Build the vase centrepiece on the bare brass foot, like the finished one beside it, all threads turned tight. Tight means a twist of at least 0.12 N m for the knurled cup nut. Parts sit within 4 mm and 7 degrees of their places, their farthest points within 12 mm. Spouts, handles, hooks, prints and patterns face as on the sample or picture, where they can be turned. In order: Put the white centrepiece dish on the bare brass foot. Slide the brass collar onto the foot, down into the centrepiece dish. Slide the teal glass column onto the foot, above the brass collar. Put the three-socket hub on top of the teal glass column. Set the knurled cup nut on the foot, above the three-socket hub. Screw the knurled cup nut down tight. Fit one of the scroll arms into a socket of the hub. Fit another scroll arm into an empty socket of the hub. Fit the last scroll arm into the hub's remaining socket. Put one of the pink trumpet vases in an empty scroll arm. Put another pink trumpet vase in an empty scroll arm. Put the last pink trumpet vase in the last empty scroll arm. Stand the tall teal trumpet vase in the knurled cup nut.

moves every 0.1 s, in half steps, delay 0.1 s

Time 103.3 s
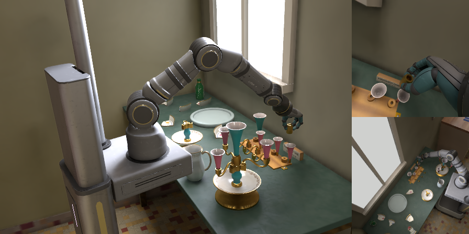C522 R602649570496594533599499515016t513524604i520551606m505553605e518559523

R376466538500448500500
R373472539500448500500
R373478539500446500500e464472464
R376482538500444500500
R383482536500446500500
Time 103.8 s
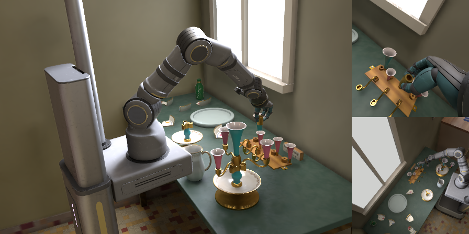C522 R572640579484595528583498555016t513524604i520551606m505553605e510550512

R406484528502454501500
R430486521502464501500
R462492512502476501500
hold
hold
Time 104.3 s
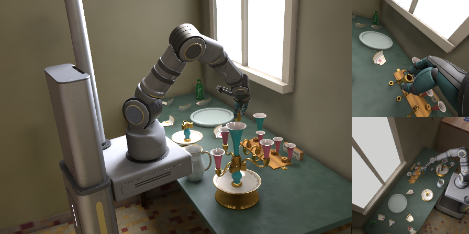C522 R553637584477595522562497578016t513524604i520551606m505553605e506547508

R500498500
hold
B500501500
B496507500
B488517500
B480530500
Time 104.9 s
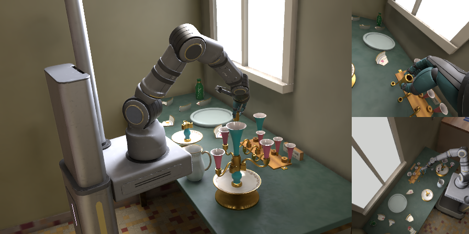C522 R552637585476595522560497580016t513524604i520551606m505553605e505547509

B473540500
B469547500
B467550500
B467550500
B470546500
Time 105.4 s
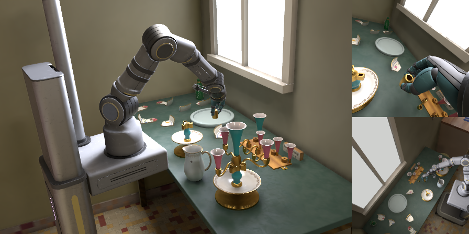C522 R532637595476595522560497580016t513524604i520551606m505553605e482547520

B475538500
B482527500
B490515500
hold
hold
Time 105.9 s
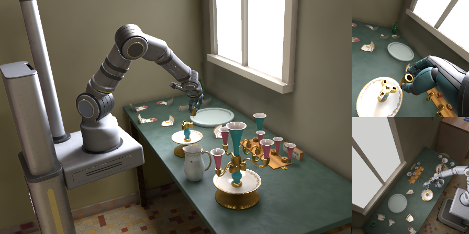C522 R509637606476595521560497580016t513524604i520551606m505553605e463547529

hold
hold
hold
hold
hold
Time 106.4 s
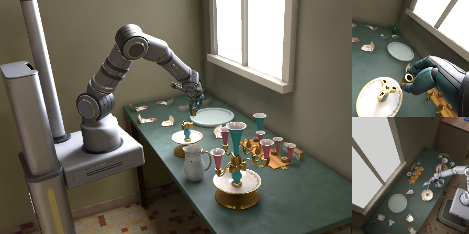C522 R510637606476595521560497580016t513524604i520551606m505553605e463547529

R490494503500496500500
R481494506500490500500
R467504511500484500500
R459518512498482499500
R465526511500484500500
R473526507500488500500
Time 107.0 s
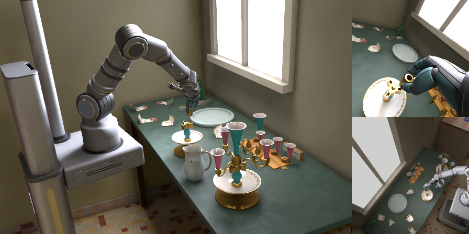C522 R505638607475595519554497584016t513524604i520551606m505553605e463547529

hold
R494508501
hold
hold
hold
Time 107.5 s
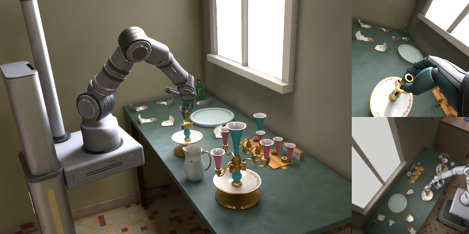C522 R501642608474595518550497587016t513524604i520551606m505553605e466549528

hold
hold
R503498500
R504498498
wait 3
R500506500
R499512502
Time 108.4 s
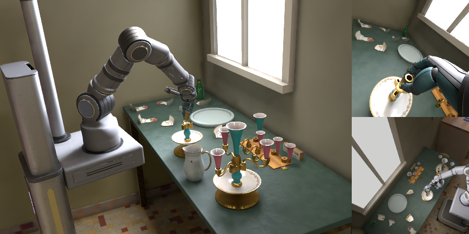C522 R502642608474595518550497587016t513524604i520551606m505553605e466549528

R499516502
R499514502
R500512500
R500512500498498499500
hold
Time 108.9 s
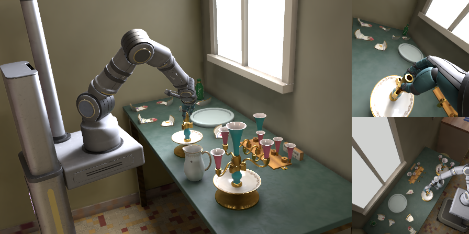C522 R502645608474595518550497587016t513524604i520551606m505553605e468551528

hold
R501500498
hold
hold
R501500498500526500500
R500500497500550500500
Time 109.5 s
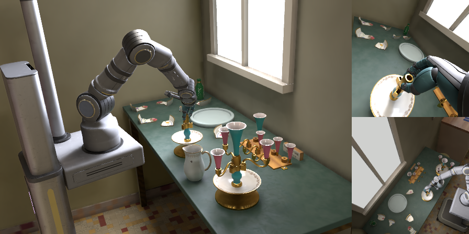C522 R502646608474595517550498587016t513524604i520551606m505553605e468551528

R498500496500568500500
R498500496500566500500
R500500497500548500500
hold
Ri498492497m500494498
